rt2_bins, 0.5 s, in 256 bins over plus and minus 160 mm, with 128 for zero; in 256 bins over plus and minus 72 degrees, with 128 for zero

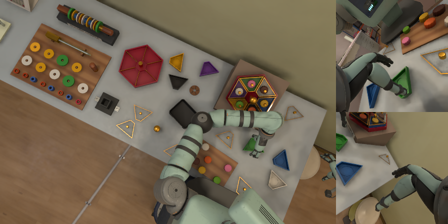R 476 -334 147, -1 0 -100, 92 39 -1, 81, tips 13 -10 103, 18 89 104, 3 90 105. L 441 -45 66, -1 0 -100, 94 34 -1, 74, tips 13 4 104, 20 -83 105, 6 -83 105. Base. Camera 219 320 1279, 15 5 -99, 45 -89 2

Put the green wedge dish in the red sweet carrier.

0 128 128 128 128 128 128 0 128 128 128 128 128 128 128 128 128 139 115 124 128 127 128 21 128 128 128 128 128 128 128 128 128 128 128 128
